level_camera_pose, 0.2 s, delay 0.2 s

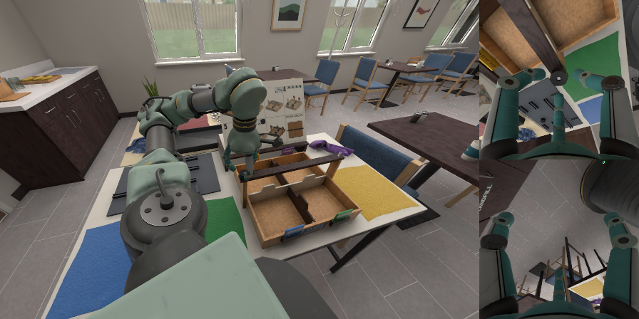R 479 308 -265, 0 100 0, -53 0 85, 142, tips 0 -82 147, 71 41 147, -71 41 147. L 12 353 371, 0 100 0, 29 0 -96, 49, tips 0 33 146, 28 -17 147, -28 -16 147. Base. Head 58 40. Camera 549, 0 64 76, 100 0 0
R620577184500600500447500585142t500500500i500500500m500500500 L503588343500600500529500404049t500500500i500500500m500500500 B500500500 E500500

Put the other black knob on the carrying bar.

L495584347500600500552500415050i501500500m500501500
